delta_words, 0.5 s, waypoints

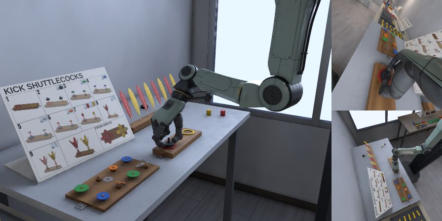R 10 480 1066, -1 100 0, -76 -1 -65, 18, tips 23 30 129, 24 81 130, 8 54 76, -14 51 67. Base. Camera 1344, 0 31 95, 100 -1 0

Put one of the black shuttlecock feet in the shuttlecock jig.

R down 1 open 2t500499500i500501500m500500501r500500500
